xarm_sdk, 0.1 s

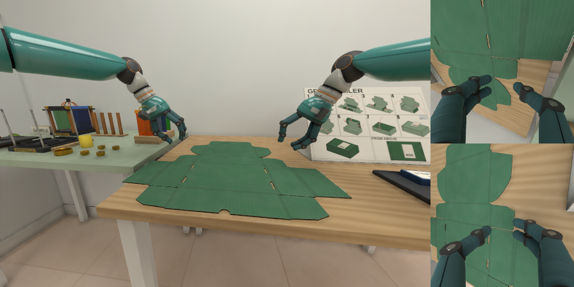R 677 -177 864, 22 42 -88, 11 -91 -40, 36, tips 0 -27 145, 12 26 147, -12 26 147. L 670 213 868, 25 -42 -87, 11 91 -41, 36, tips 0 27 146, 12 -26 147, -12 -26 147. Base. Head 7 16. Camera 192 11 985, 96 12 -27, 12 -99 0
right.set_servo_cartesian([677.1, -177.0, 863.6, -155.5, -14.3, 0.3])
right.set_gripper_position(241)
right.move_thumb(0.0, -27.3, 145.5)
right.move_index(11.5, 25.6, 146.8)
right.move_middle(-11.5, 25.6, 146.8)
left.set_servo_cartesian([669.7, 213.0, 868.1, -155.0, 15.8, -179.8])
left.set_gripper_position(244)
left.move_thumb(0.0, 27.3, 145.7)
left.move_index(11.5, -25.9, 146.6)
left.move_middle(-11.5, -25.9, 146.6)
base.move(0.0, 0.0, 0.0)
head.move(6.9, 15.8)

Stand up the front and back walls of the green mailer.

right.set_servo_cartesian([677.1, -177.1, 860.5, -155.7, -14.4, 0.3])
right.set_gripper_position(243)
right.move_thumb(0.0, -27.2, 145.5)
right.move_index(11.5, 25.9, 146.9)
right.move_middle(-11.5, 25.9, 146.9)
left.set_servo_cartesian([669.7, 213.0, 865.1, -155.1, 15.8, -179.8])
left.set_gripper_position(248)
left.move_index(11.5, -25.9, 146.8)
left.move_middle(-11.5, -25.9, 146.8)
head.move(6.7, 15.7)
